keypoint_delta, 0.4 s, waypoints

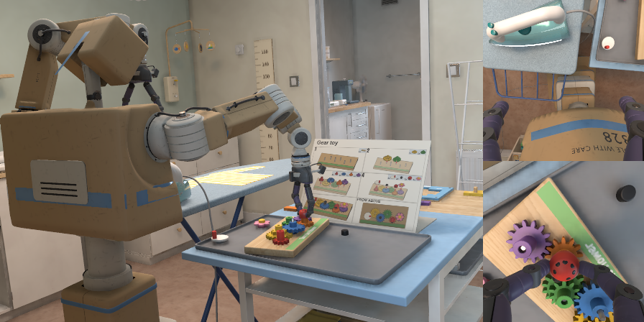R 166 415 1566, 1 100 0, 39 0 -92, 28, tips 0 -22 145, 0 23 145. L -309 76 1566, 0 100 0, 86 0 -51, 126, tips 0 75 146, 0 -74 147. Base. Camera 489, -1 15 99, 100 7 0

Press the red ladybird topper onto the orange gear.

R500499499498500504501500495t500497500i500502500 L501500500 B500500500
